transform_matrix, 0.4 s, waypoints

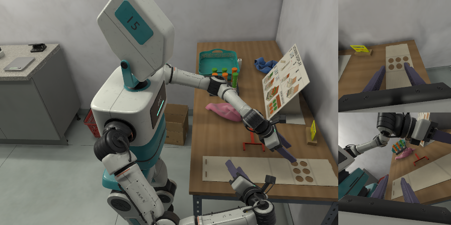R 448 -77 140, -36 88 -31, 73 7 -68, 45. L 674 73 103, 66 11 -74, 15 -99 -2, 68. Base. Camera 418 -765 966, -23 75 -63, 97 23 -8
right matrix: 0.578 0.730 -0.365 0.448 0.471 0.066 0.880 -0.077 0.666 -0.681 -0.305 0.140; gripper: 0.045
left matrix: 0.733 0.150 0.664 0.674 0.101 -0.989 0.112 0.073 0.673 -0.016 -0.740 0.103; gripper: 0.068
base: 0.000 0.000 0.000

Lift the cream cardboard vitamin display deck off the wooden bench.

right matrix: 0.608 0.665 -0.434 0.460 0.508 0.094 0.856 -0.067 0.610 -0.741 -0.281 0.134
left matrix: 0.736 0.139 0.663 0.711 0.102 -0.990 0.094 0.072 0.670 -0.002 -0.743 0.045
